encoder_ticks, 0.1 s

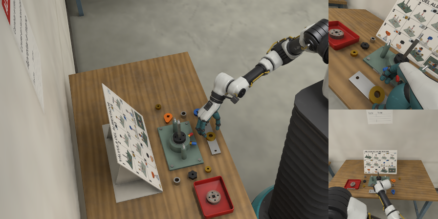R joints -19 40 113 41 -50 18, 376 -331 54, 1 26 -97, 100 1 1, 54, tips 15 12 124, 23 81 125, 6 81 125, -10 40 67, -22 39 60. Torso joints 447. Base. Camera 1062 681 1562, -28 -61 -74, -88 48 -5
1837,2501,3337,2516,1479,2251,54,15,12,124,23,81,125,6,81,125,-10,40,67,-22,39,60,447,0,0,2048

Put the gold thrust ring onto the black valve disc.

1844,2496,3334,2515,1474,2247,54,15,12,124,23,81,125,6,81,125,-10,39,66,-21,40,60,447,0,0,2048
